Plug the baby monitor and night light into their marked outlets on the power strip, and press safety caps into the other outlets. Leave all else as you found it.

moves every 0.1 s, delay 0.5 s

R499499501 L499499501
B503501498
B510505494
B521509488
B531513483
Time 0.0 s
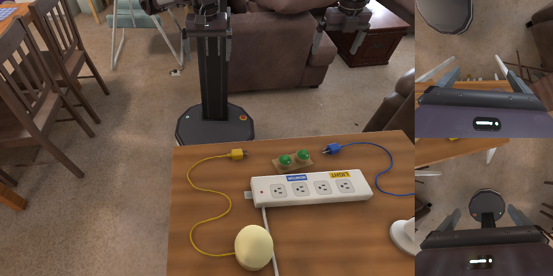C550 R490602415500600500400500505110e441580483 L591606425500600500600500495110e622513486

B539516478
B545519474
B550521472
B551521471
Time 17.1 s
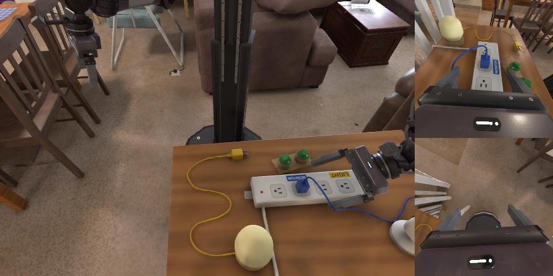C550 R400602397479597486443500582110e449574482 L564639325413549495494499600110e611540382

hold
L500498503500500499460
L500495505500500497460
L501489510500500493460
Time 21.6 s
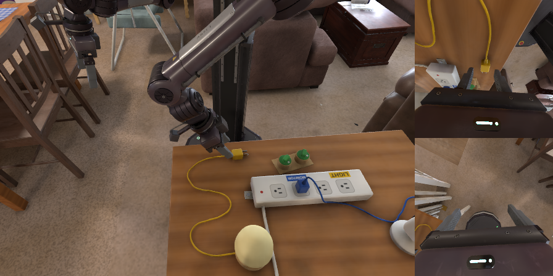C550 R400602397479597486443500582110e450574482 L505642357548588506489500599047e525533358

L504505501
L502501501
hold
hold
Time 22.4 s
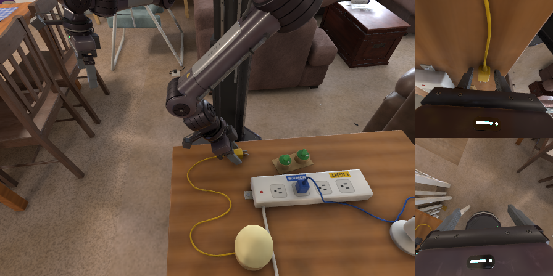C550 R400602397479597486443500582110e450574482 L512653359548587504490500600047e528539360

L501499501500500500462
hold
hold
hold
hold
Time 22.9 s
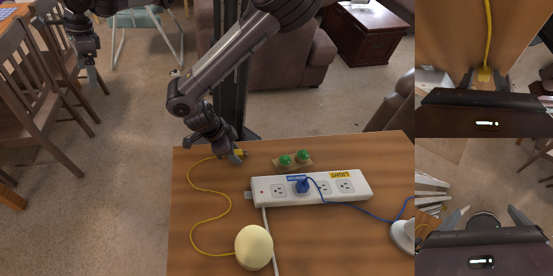C550 R400602397479597486443500582110e450574482 L512653359548587504490500600038e528539360

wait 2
L501498500
L501496500500500501500
L500490501500500503500
L500483501500500504500
L501476500500500506500
L504471498499500508500
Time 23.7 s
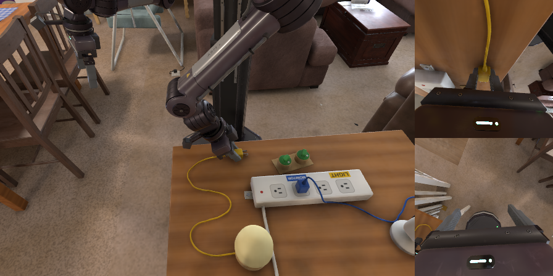C550 R400602397479597486443500582110e450574482 L512653359549587504490500600025e527539360

L510470493499500511500
L516472489499500515500
L524475483499500519500
L532478479499500522500
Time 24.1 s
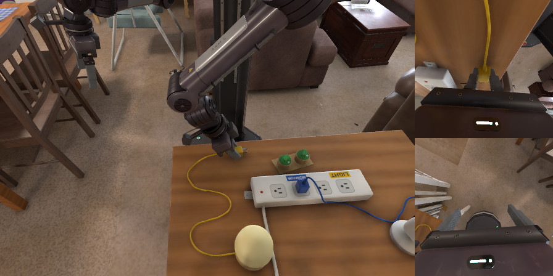C550 R400602397479597486443500582110e450574482 L511649359545589504491500600025e531535357

L536480477498500525500
L537481475498500526500
L538482475498500526500
L539484476497500526500e573497555
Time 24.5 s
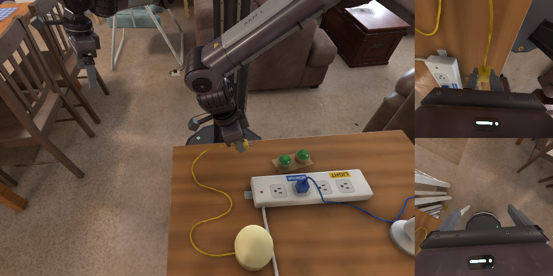C550 R400602397479597486443500582110e450574482 L515637355530595503491500600025e550523348

L541488477497500527500e561505560
L545492478497500527500e543505553
L548495481496500527500
L547498484496500527500
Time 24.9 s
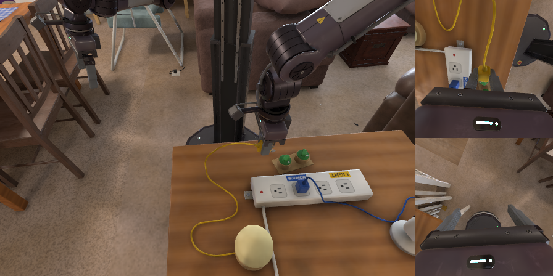C550 R400602396479597486443500582110e450574482 L529628345494600501492498600025e591512354

L545502487497500526500
L542504489497500524500
L536507493497500520500
L530511497498500515500
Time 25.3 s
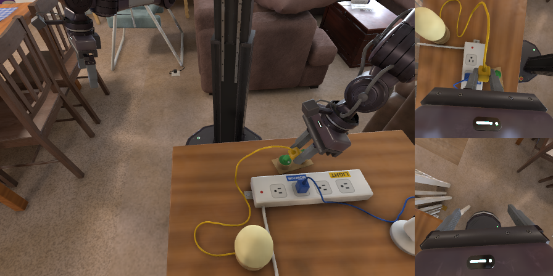C550 R400602397479597486443500582110e450574482 L549622333450587498492498600025e620512381

L522515501498500511500
L516518503499500507500
L511516504499500504500
L507512504499500503500
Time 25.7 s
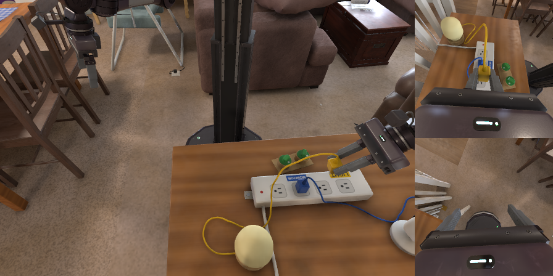C550 R400602397479597486443500582110e450574482 L567623326424565495493499600025e621516383

L503507503
L501503502
L500500500
hold
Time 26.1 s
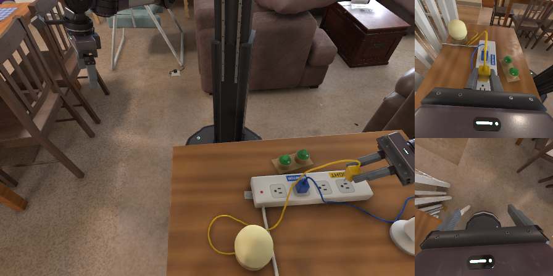C550 R400602396479597486443500582110e450574482 L578630326414551495494500600025e616529382

hold
hold
hold
hold
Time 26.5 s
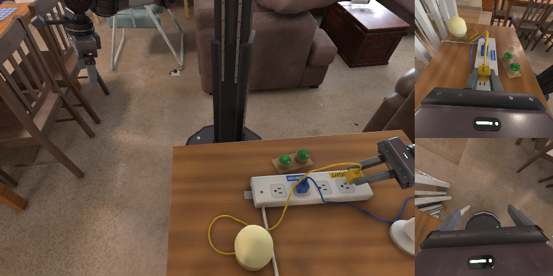C550 R400602397479597486443500582110e450574482 L580634327413548494494500600025e614535383

hold
L498498502
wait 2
L499499501
L498500501
L498501501
L498503501
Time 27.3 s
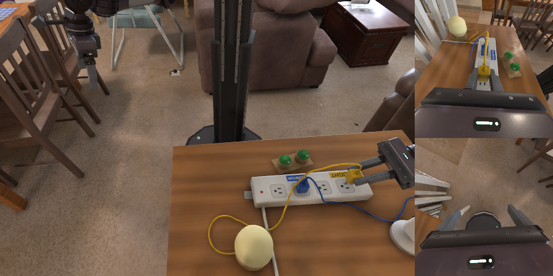C550 R400602397479597486443500582110e450574482 L580634327413548494494500600025e614535382

L499504501
L499504501
L499504501
L499504501
L499504501
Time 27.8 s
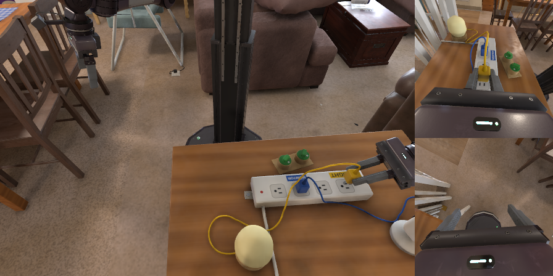C550 R400602397479597486443500582110e450574482 L579634327413549494494500600025e614536382

L499504502
L499505502
L498506502501500500500
L499506502
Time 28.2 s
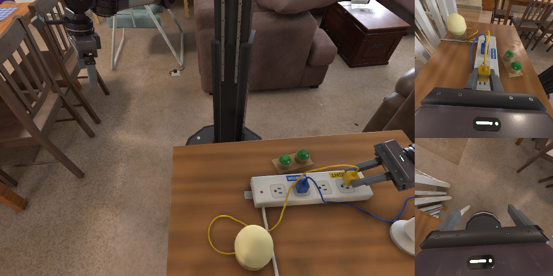C550 R400602397479597486443500582110e450574482 L579637327413548494494500600025e612538382

L499506503
L499507503501499499500
L499508503
L499509503
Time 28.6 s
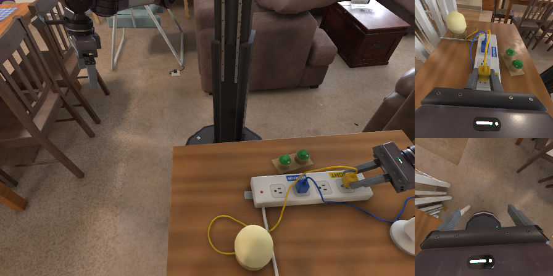C550 R400602397479597486443500582110e450574482 L580639326413548494493501600025e610541382

L499510503502500498500
L499511503
L499512504
L499514504502499497500
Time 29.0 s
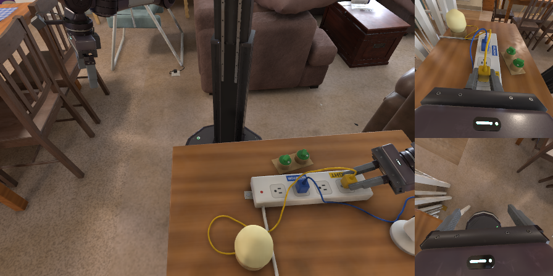C550 R400602397479597486443500582110e450574482 L580640326413548494493500600025e609543382

L499515505
L499515505503500497500
L499515505503500496500
L499517506
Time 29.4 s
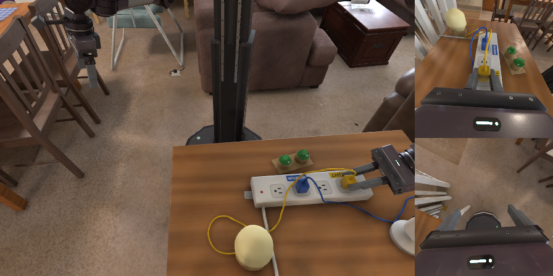C550 R400602397479597486443500582110e449574482 L580641326412548494493500600025e607545382

L500519506504499495500
L501501499500500500500
hold
hold
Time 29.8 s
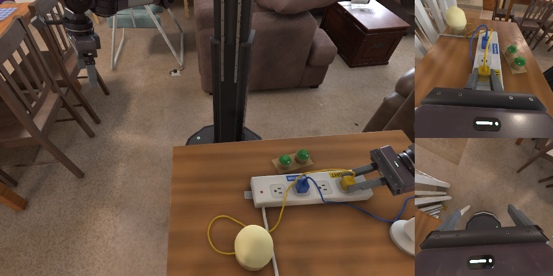C550 R400602397479597486443500582110e449574482 L580642326413548494493500600025e606547382

hold
hold
hold
L501498499
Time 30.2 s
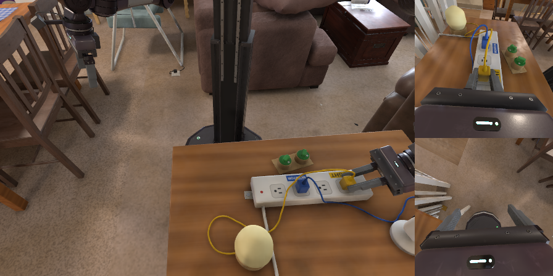C550 R400602397479597486443500582110e449574482 L580642326413549494493500600025e606547382

L501496499
R500500501
hold
hold
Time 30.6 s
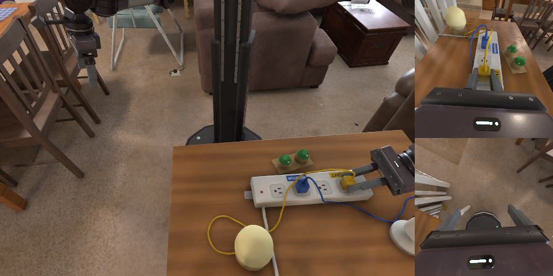C550 R400602397479597486443500582110e449574482 L580642326413548494493500600025e606546382

L501497499
L501498499500500500515
hold
hold
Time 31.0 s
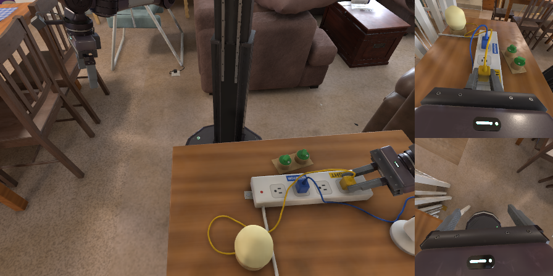C550 R400602396479597486443500582110e449574482 L580642326413548494493500600025e607545382

L501498499499499500500
hold
hold
hold
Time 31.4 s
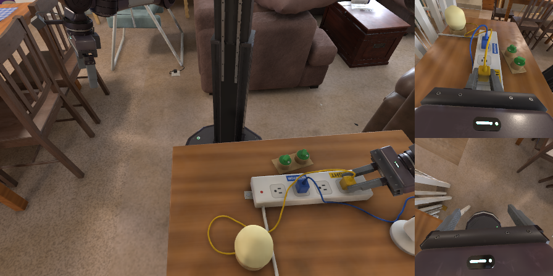C550 R400602397479597486443500582110e450574482 L580642326413549495493499600025e607545382

L501497502
L505495502
L512492502
L518488503
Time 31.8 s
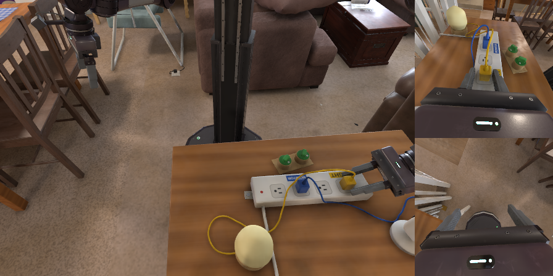C550 R400602396479597486443500582110e450574482 L580642326413548493493500600040e607545382

L521485503
L520486503
L514490503
L507494502
L502497501
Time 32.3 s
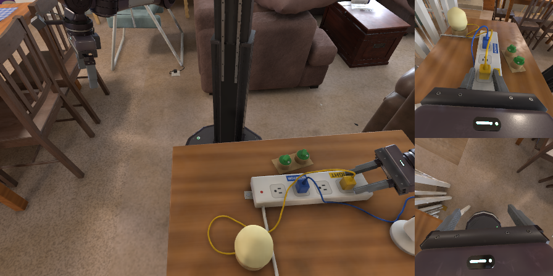C550 R400602396479597486443500582110e450574482 L583641326413548493493500600040e608544382

hold
hold
hold
L499498503500500499496
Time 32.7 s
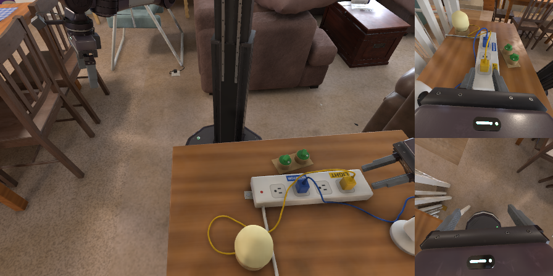C550 R400602397479597486443500582110e450574482 L591635327413549493492500600040e611542384

L499495504501500498500
L500488508503499496500
L501483514504498493500
L502480518505497491500
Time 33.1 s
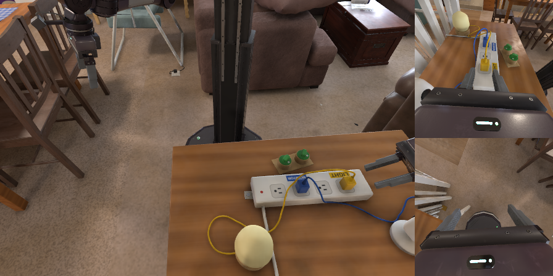C550 R400602396479597486443500582110e450574482 L592635327413548493493500600040e611542384

L502480519506496490500e520453512
L501481520506496490500
L496481523509494487500
L490480526513490484500
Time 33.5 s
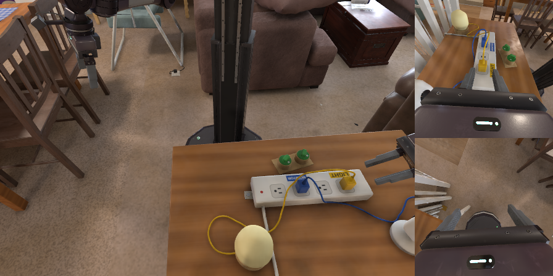C550 R400602396479597486443500582110e450574482 L592632329415553494492497600036e615535384

L481484528516486481500
L474491525517482478500
L468498521517477477500
L464504518516473476500
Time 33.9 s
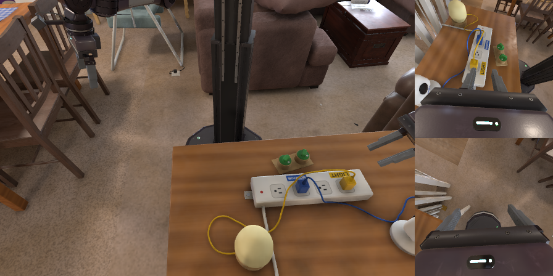C550 R400602397479597486443500582110e450574482 L593624337425566493483491598036e624515390

L463511514513473477500
L465517511510474479500
L469524508507476482500
L473529505504480485500
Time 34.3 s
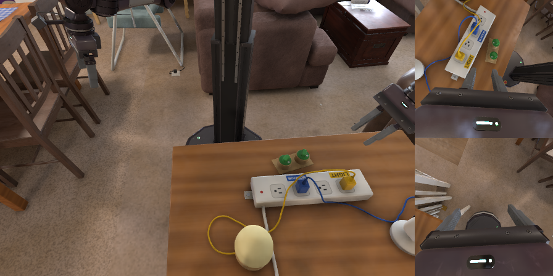C550 R400602397479597486443500582110e450574482 L585619348450587496455478587036e630507406

L479529503502484489500
L484524502501488492500
L489516501501493495500
L494508500500496498500
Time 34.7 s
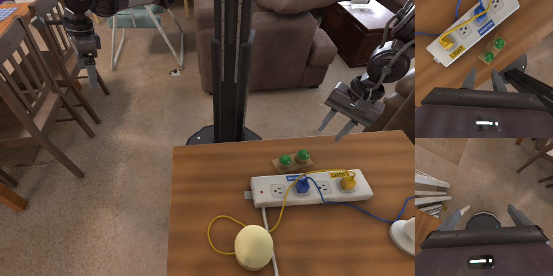C550 R400602396479597486443500582110e449574482 L569625354482598499420486558036e627509396

hold
L500500501
hold
hold
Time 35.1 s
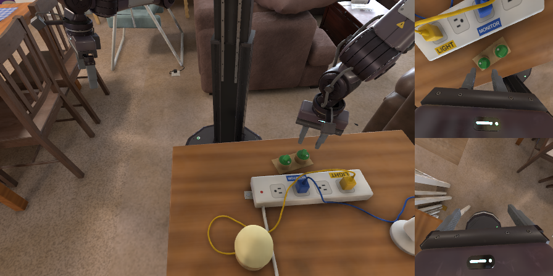C550 R400602396479597486443500582110e450574482 L561637355498600500408499539036e616517376

hold
L500502500500500499500
L501505500
L501511500
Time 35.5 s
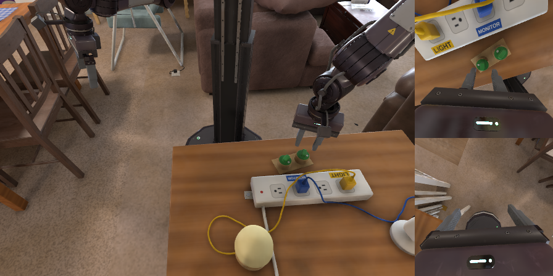C550 R400602397479597486443500582110e450574482 L560638355499600500407499537036e613518374

L502516500500499500500
L501516501e491506492
L500513501
L499507500
L500503501
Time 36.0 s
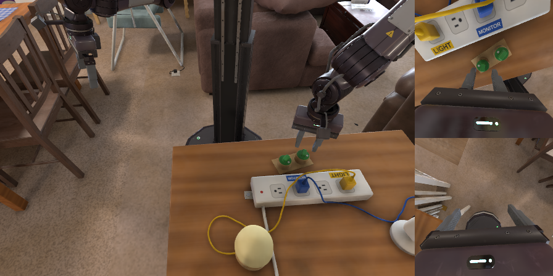C550 R400602397479597486443500582110e450574482 L560639354500600500407500537036e613519373

hold
hold
L500499501500500500464
hold
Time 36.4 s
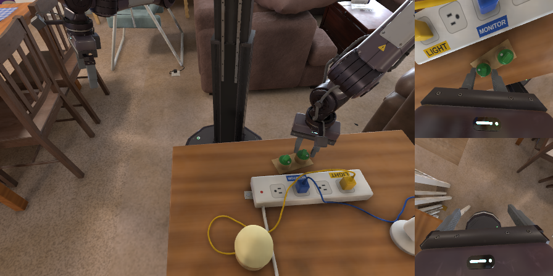C550 R400602396479597486443500582110e450574482 L561646354500600500407500536036e610522370

hold
hold
hold
hold
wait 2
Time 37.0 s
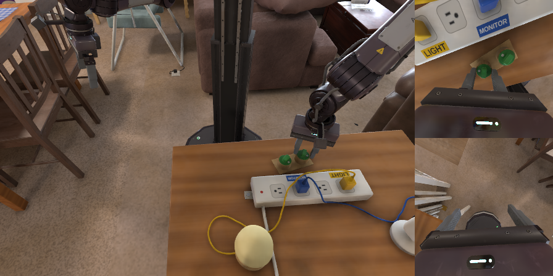C550 R400602397479597486443500582110e450574482 L561647354500600500407500536036e609522370

hold
hold
L499498501
L499496501
